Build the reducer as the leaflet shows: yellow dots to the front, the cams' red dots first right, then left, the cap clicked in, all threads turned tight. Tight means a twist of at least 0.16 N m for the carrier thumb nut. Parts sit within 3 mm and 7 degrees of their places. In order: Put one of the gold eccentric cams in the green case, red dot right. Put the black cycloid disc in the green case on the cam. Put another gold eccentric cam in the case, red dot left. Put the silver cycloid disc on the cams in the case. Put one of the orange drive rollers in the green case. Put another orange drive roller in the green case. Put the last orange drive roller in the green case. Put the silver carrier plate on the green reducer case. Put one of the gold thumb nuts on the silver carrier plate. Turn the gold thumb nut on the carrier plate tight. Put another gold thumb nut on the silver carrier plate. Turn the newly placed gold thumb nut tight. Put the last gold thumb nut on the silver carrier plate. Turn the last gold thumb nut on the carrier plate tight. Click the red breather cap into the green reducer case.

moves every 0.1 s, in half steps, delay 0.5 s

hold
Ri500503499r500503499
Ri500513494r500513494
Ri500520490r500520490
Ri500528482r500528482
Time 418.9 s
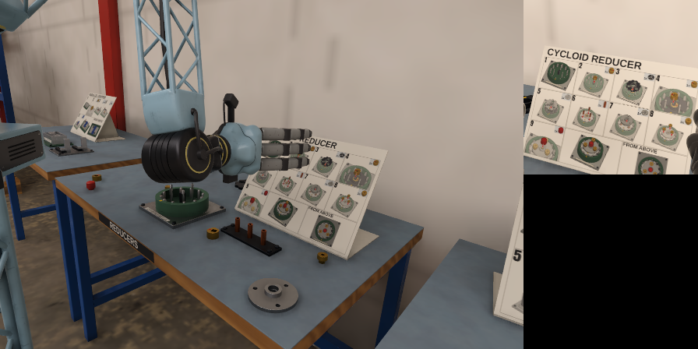C517 R506538433551507586586496449152t500408676i530590678m500590678r470590678e446425403

Ri500522485r500522485
Ri500515489r500515489
Ri500508494r500508494
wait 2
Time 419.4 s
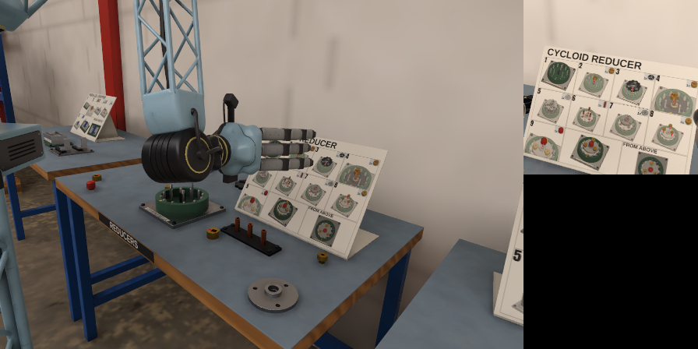C517 R506538433551507586586496449152t500408676i530605672m500590678r470605672e446425403

hold
R501502503
R501504507497500501500
R502506514
R502506519496500500500
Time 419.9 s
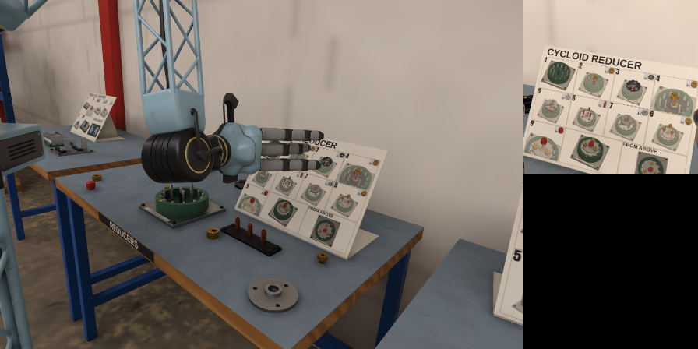C517 R506538433551507586586496449152t500407676i530624658m500590678r470624658e446425403

R504510522493500501500
R504512527493500501500e495494511
R503514533493500501500e495494511
R503516535490500502500e492492516
R502518541487500503500e491490522
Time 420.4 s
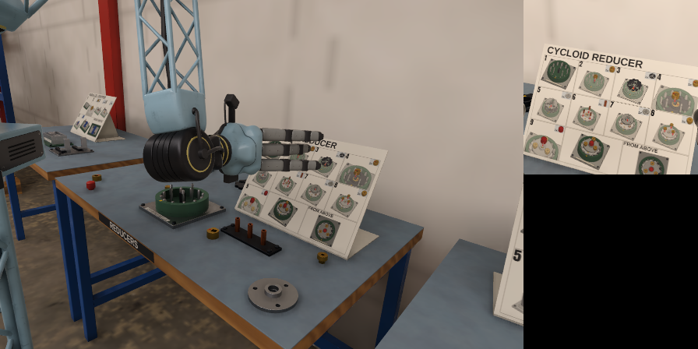C517 R506539434551508586586496449152t500407676i530624658m500590678r470624658e446425404

R501520547487500503500e490490524
R500524549487500503500e489492526
R498526553485500503500e487490529
R495526558483500503500e484488532
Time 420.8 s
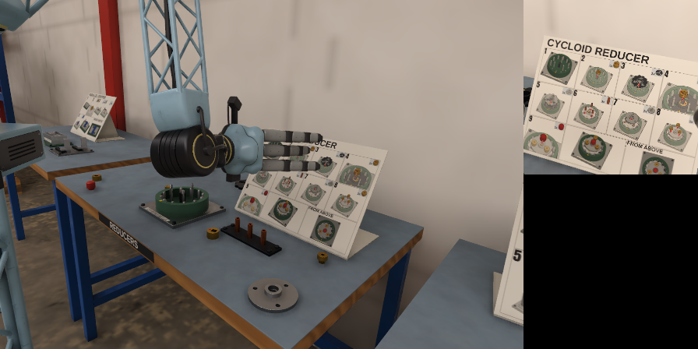C517 R507542440551512585586494450152t500407676i530624658m500590678r470624658e446425407

R492526561482500504500e482486531
R488530563482500504500e483486534
R483530565479498505500e480486535
R478532565479498505500e478486538
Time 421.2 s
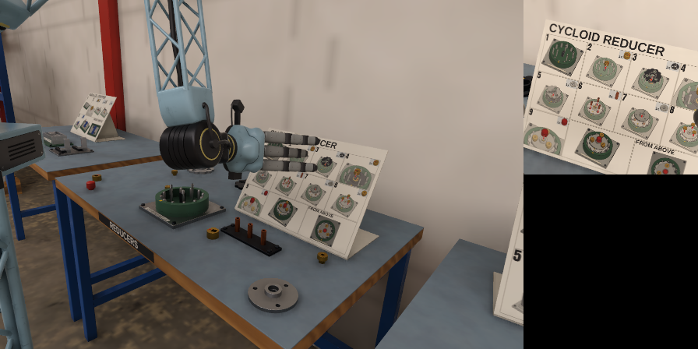C517 R507547450550520584587491451152t500407676i530624658m500590678r470624658e444423412

R473532567479498505500e476486539
R467534569478496507500e476486539
R461530568477494506500e472484537
R459520564477492502500e469482538
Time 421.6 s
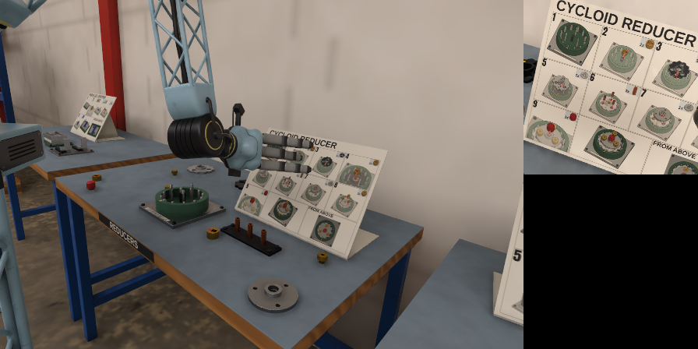C517 R506553463549531581587487453152t500407676i530624658m500590678r470624658e441421419

R458510561479488496500
R459504560481484493500
R457504559482484491500
R452502559482484491500
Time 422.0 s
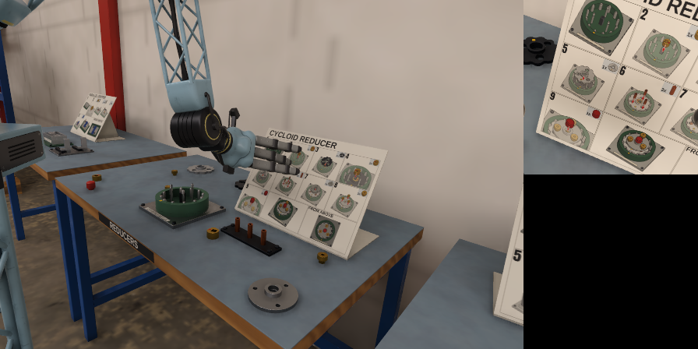C517 R500561477546545577589484457152t500407676i530624658m500590678r470624658e437419427

R446502558480482490500
R445502555480480490500
R446500553483480489500
R447498552486480488500
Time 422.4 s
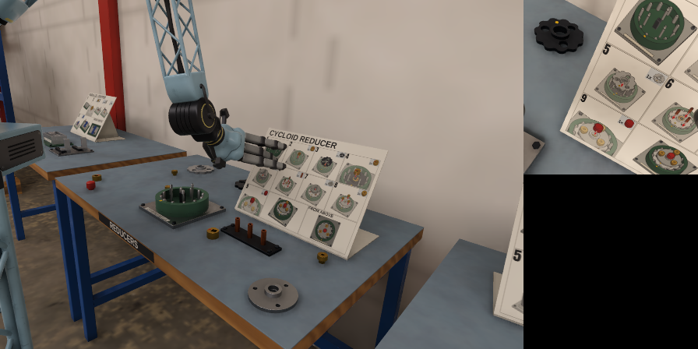C517 R491564490540555573591476468152t500407676i530624658m500590678r470624658e431416435

R444496548484480487500
R443494547484478487500
R441494546487478487500
R442496544487478487500
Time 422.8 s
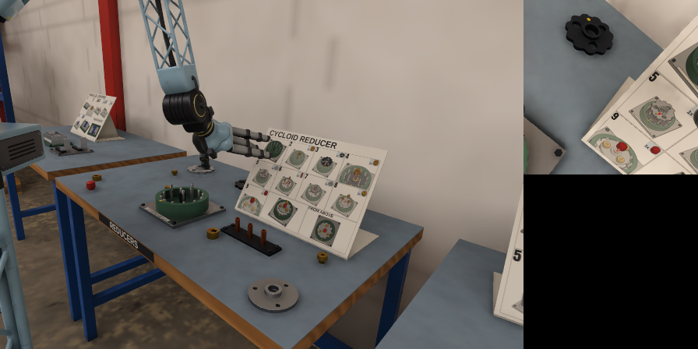C517 R479565503535562570592465484152t500407676i530624658m500590678r470624658e422412444

R440496544486478488500
R437494540486478488500
R437494535487478487500e458486512
R436494533488478487500e460488509
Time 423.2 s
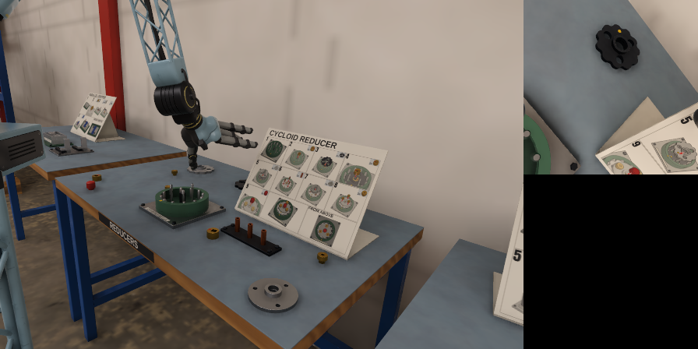C517 R467565513531567568590456503152t500407676i530624658m500590678r470624658e413409451

R437494531488478489500
R435496530488478489500
R436496528488478487500
R438494525490478488500
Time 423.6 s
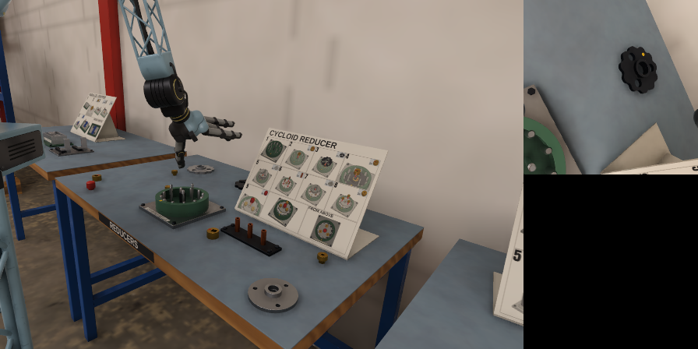C517 R454564522527571566583448522152t500407676i530624658m500590678r470624658e403407456

R438494520489478490500
R439496518489478490500
R440496517489480490500
R443496516491480491500
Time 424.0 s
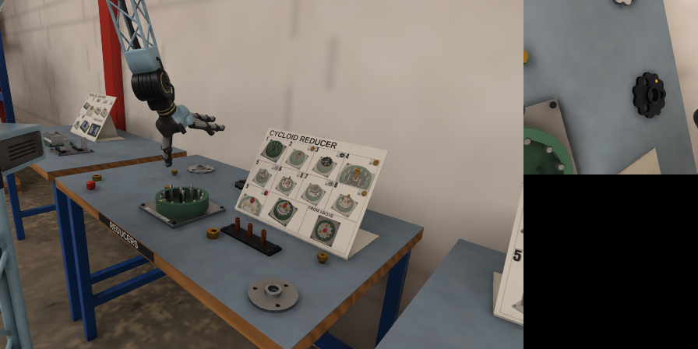C517 R440563529523574563572444540152t500407676i530624658m500590678r470624658e394404458

R444496512491480491500e472490497
R447496511493482492500e473490495
R448496510493482492500e473492495
R449496508493482492500
